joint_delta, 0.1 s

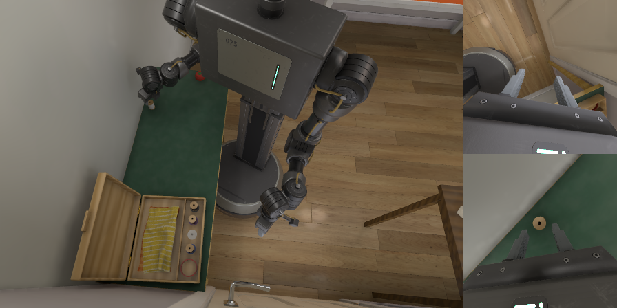R joints -38 4 24 125 24 -88 57, 130 -491 84, -4 -31 -95, -99 14 0, 48. L joints -2 -6 11 114 -47 -103 113, 405 258 108, 18 11 -98, 97 -18 16, 60. Torso joints 906. Base. Camera 639 200 1155, -38 -18 -91, -49 87 3

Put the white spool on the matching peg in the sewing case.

R498504495500499499507500 L500500501500500500499500
